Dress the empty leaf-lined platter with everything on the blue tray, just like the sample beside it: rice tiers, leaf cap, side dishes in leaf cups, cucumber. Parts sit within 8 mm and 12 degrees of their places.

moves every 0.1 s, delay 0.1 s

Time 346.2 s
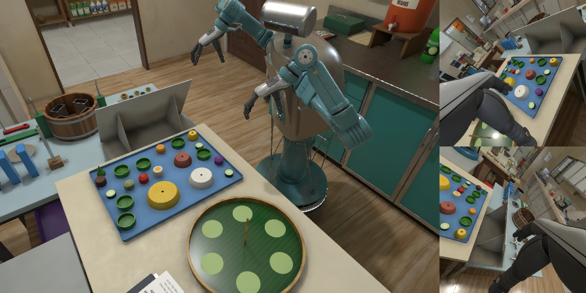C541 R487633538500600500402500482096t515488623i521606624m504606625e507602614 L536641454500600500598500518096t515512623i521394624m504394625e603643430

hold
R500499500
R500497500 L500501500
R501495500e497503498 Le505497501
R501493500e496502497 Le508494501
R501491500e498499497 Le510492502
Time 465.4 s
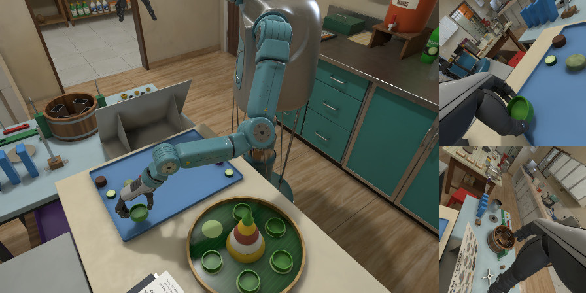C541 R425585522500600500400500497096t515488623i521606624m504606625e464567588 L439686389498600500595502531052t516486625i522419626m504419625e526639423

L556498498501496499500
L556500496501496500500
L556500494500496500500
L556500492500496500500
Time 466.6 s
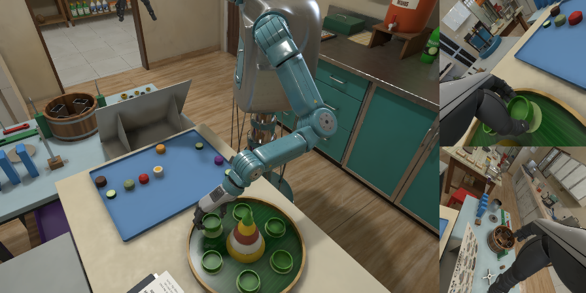C541 R425585522500600500400500497096t515488623i521606624m504606625e464567589 L493690382499600500590501544052t516486625i522419626m504419625e575638432

hold
hold
L500507501
L500513501
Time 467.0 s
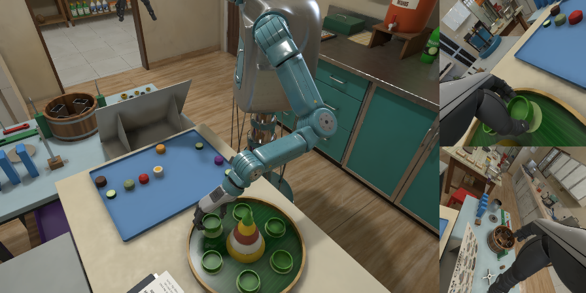C541 R425585522500600500400500497096t515488623i521606624m504606625e464567589 L493690381499600500590501544052t516486625i522419626m504419625e574638432

L500516501
L500513500t500492499i499505499m501503499
L500508500t500497500i500502500m500501500
L500504500t500501500i500499500m500499500
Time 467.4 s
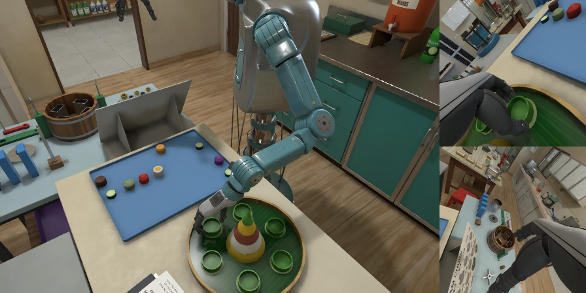C541 R425585522500600500400500497096t515488623i521606624m504606625e464567589 L493696382499600500590501544052t516486625i521419625m504419625e573640433

Lt500501500i500498500m500499500
Lt500502500i500498500m500498500
Lt500502500i500497500m500497500
Lt500504500i500496500m500496500
Lt500504500i500498500m500498500
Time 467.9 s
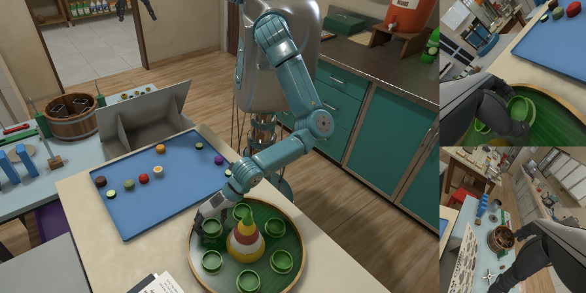C541 R425585522500600500400500497096t515488623i521606624m504606625e464567589 L493696382499600500590501544058t515489625i522416626m504416625e573640433

L500494502
L501484506500502500500
L502479517500506500500t500495500i500505500m500505500
L502480535500512500500t500495500i500510500
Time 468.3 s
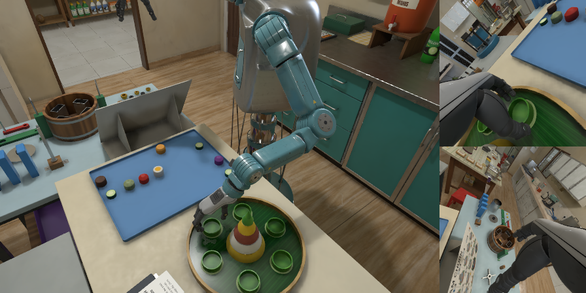C541 R425585522500600500400500497096t515488623i521606624m504606625e464567589 L493692383499600500591501542062t515492625i522414626m504414625e574639433

L503487549500516500500i500505500m500505500
L504493555500518500500t500496500i500505500m500505500
L504498557501519500500m500505500
L504500557501519500500t500496500
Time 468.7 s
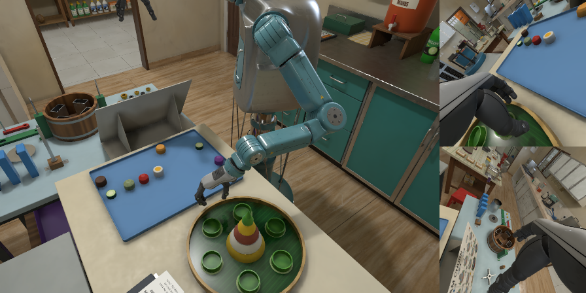C541 R425585523500600500400500497096t515488623i521606624m504606625e464567588 L494687403499600499598501521049t516486625i521423626m504421625e582636437

L504501557501519500500t500499500i500502500m500501500e513496511
L504500557500519500500t500495499i499504499m500502499e511497510
L504500557501520500500t500499500i500501500m500501500e509496507
L503500557501520500500t499499500i500499500
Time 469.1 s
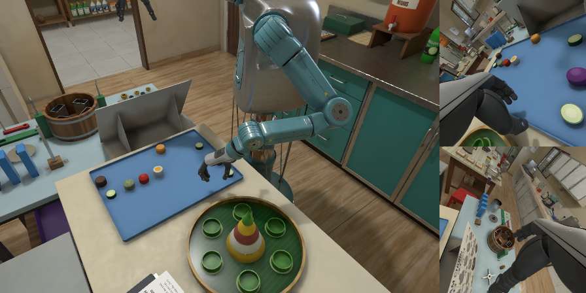C541 R425585523500600500400500497096t515488623i521606624m504606625e464567588 L496688427499600499600501494042t516482624i521426625m504424625e589634441

L503500556501519500500
L504500556500518500500
L504502548501516500500
L503505536501512500500
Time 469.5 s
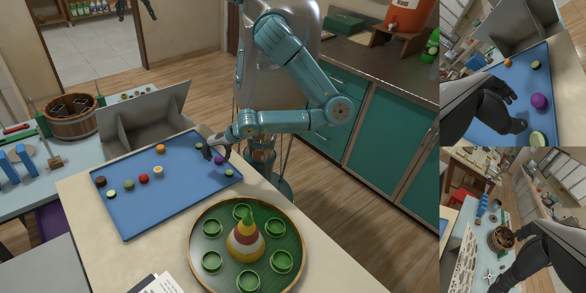C541 R425585522500600500400500497096t515488623i521606624m504606625e464567588 L497688450499600500595501467043t515482624i521425625m504425625e591633443

L501506521501508500500
L500504509
hold
L500500500
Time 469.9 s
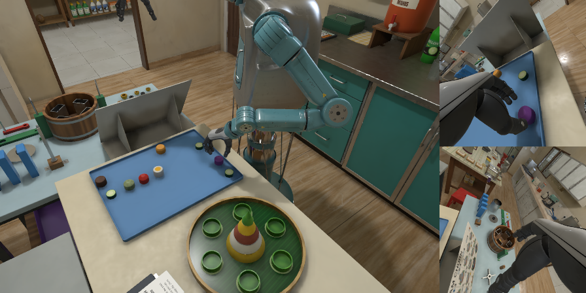C541 R425585522500600500400500497096t515488623i521606624m504606625e464567588 L498689458499600501591502458043t515482624i521424625m504425625e590634444

hold
L500501500
L500509500
L500517500t500497500i500503500m500503500
L500518500t500491500i500508500m500508500
L500515500t500497500i500503500m500502500
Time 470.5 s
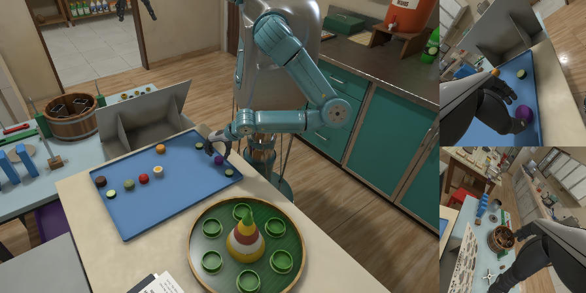C541 R425585523500600500400500497096t515488623i521606624m504606625e464567589 L498693458499600501591502459041t515482624i521425625m504425625e590635444

L500509501t501495499i500503499m500502499
Lt501493498i500504499m500502499
L500500500t501492498i500505499m500503499
L500497499t500492499i500506499m500503500
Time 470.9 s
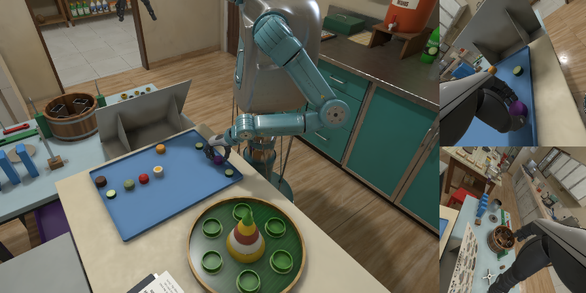C541 R425585523500600500400500497096t515488623i521606624m504606625e464567589 L498697459499600501591502459031t515475624i521430625m504430625e589636445

L501489498499499500500t500493499e503499503
L502480494499497500500e506495502
L506474481500492500500t501492498i499506499m500503499e511489501
L510473467500486500500
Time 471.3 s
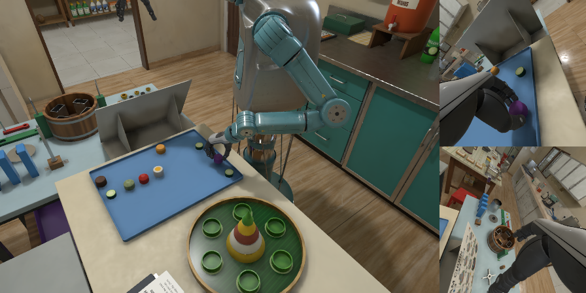C541 R425585522500600500400500497096t515488623i521606624m504606625e464567588 L498693457499600500592501460029t515475624i522431625m504430625e590635445

L513480457500482500500
L514487454500481500500
L515494452500480500500
L514498452500480500500e507501516
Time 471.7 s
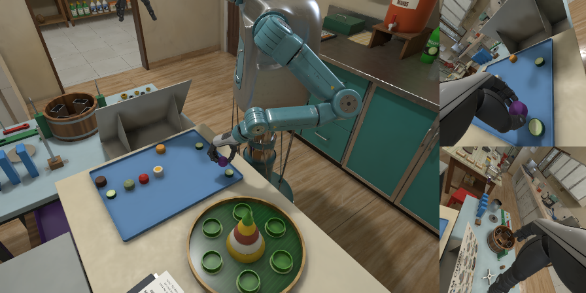C541 R425585522500600500400500497096t515488623i521606624m504606625e464567589 L503684441499600500598502482029t515475624i521431625m504431625e597628446

L515500452500480500500e501510520
L515501453499480500500e499510515
L515501453499480500500e498506506
L514500452499480500500e497505502
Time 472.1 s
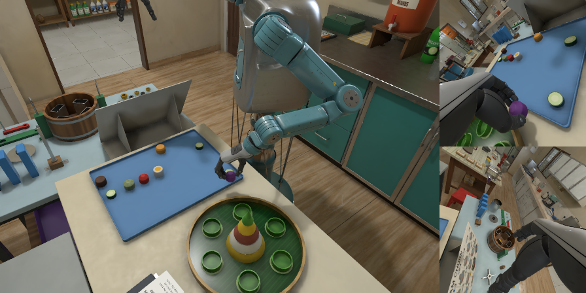C541 R425585523500600500400500497096t515488623i521606624m504606625e464567589 L509684422498600500599502511029t515475624i521431625m504431625e598630452

L514501453500480500500
L513504456500481500500
L511509466499486499500t500491498m501504499
L507513477499490499500
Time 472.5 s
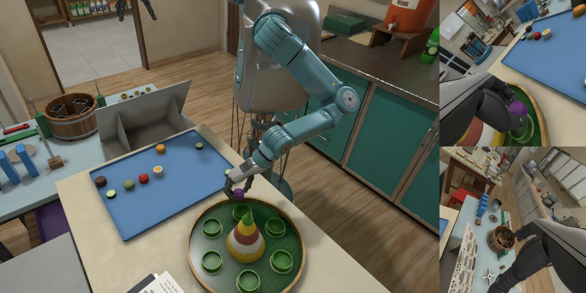C541 R425585522500600500400500497096t515488623i521606624m504606625e464567588 L515684402498600500592502538029t515475624i521431625m504431625e596632452

L504509488
L501504496
hold
hold
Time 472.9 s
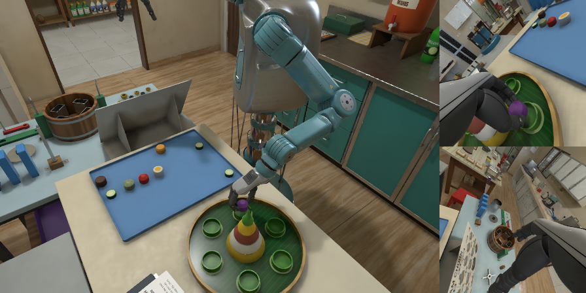C541 R425585522500600500400500497096t515488623i521606624m504606625e464567589 L517688396499600500589501546029t515475624i521431625m504431625e595634451

hold
L501505502
L503511503
L502513502
L501512501t500493499i500505499m500503499
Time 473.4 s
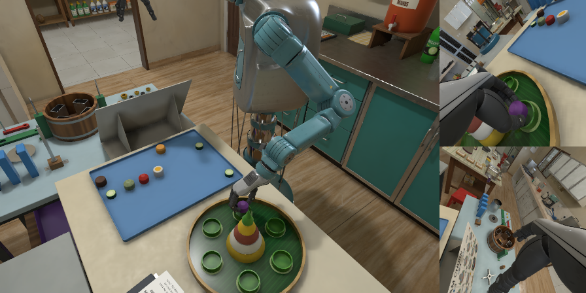C541 R425585523500600500400500497096t515488623i521606624m504606625e464567589 L518691397499600499589501546029t515475624i521431625m504431625e594634452

L500507500t500498500i500502500m500501500
L500504500t500501500i500499500m500499500
L500501500t500501500i500498500m500498500
Lt500501500i500498500m500498500
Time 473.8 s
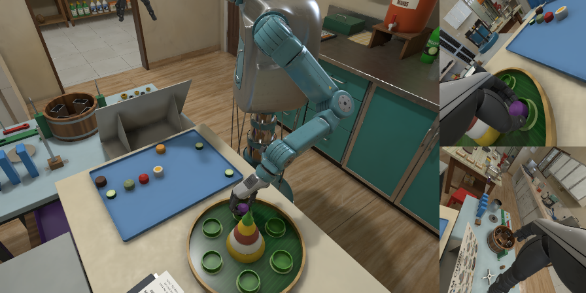C541 R425585522500600500400500497096t515488623i521606624m504606625e464567588 L518694397499600499589501546031t515476624i521430625m504430625e594635453

Lt500502500i500497500m500497500
Lt500503500i500497500m500497500
Lt500503500
Lt500503500m500498500
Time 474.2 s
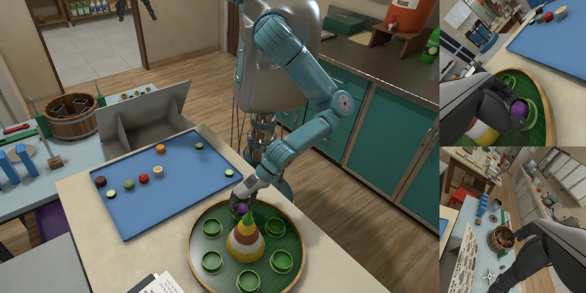C541 R425585522500600500400500497096t515488623i521606624m504606625e464567588 L518694397499600499589501546038t515479624i521426625m504426625e594635453

L498495501i500499500
L494486504500501500500
L483483511500503500500t501503500i500497500m500498500
L467487519500507500500
L456494526500509500500
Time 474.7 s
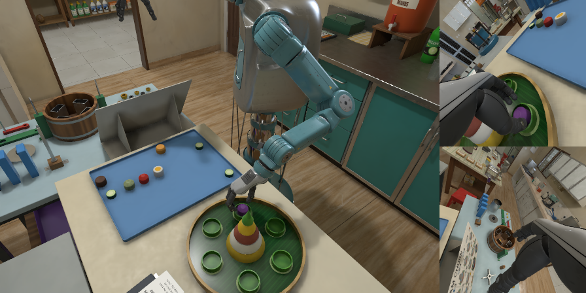C541 R425585522500600500400500497096t515488623i521606624m504606625e464567588 L515689399499600499590501544041t515481624i521425625m504425625e594635452

L451498529500510500500t500501500
L451499529500511501500
L451499529500511501500e468518488
L451500530500510500500e464518489
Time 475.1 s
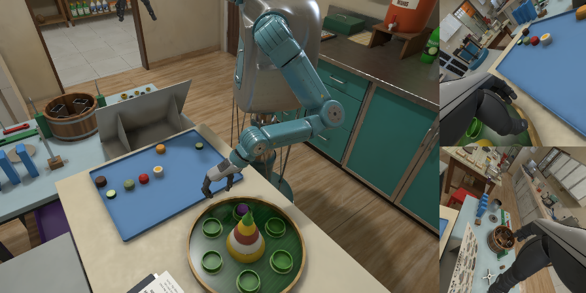C541 R425585523500600500400500497096t515488623i521606624m504606625e464567588 L495688410499600499595502531045t515483624i521423625m504423625e584641447

L450500530501510500500e461517489
L451500529501511500500
L451500529500511500500
L451500530500510501500
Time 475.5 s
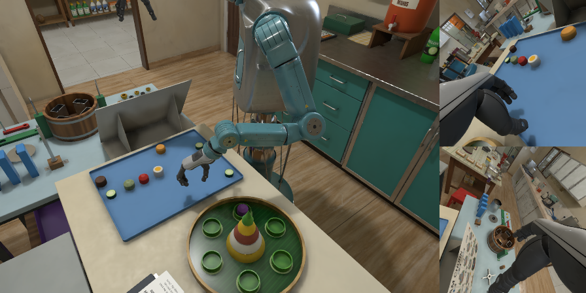C541 R425585523500600500400500497096t515488623i521606624m504606625e464567588 L475688422499600500599501517045t515483624i521423625m504423625e569648442

L451499529500510501500
L451500529500510500500
L452500528500510500500
L459502525501509500500
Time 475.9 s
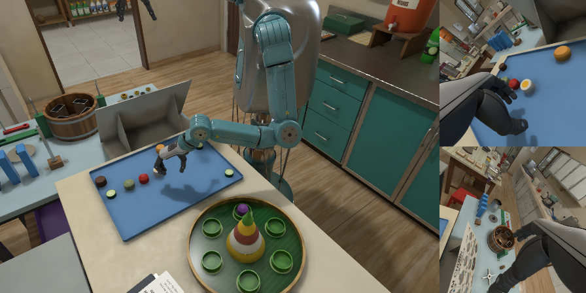C541 R425585523500600500400500497096t515488623i521606624m504606625e464567588 L454688434499600500600501502045t515483624i521423625m504423625e550652439

L469505519501507501500
L482506512500504501500
L492503505
hold
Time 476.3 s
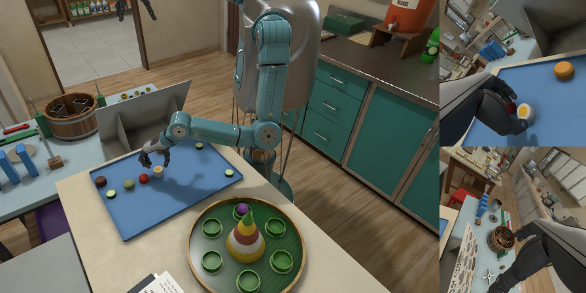C541 R425585522500600500400500497096t515488623i521606624m504606625e464567588 L441689442499600500600501492045t515483624i521423625m504423625e536653440

hold
L501501500
L501502500
L500508500
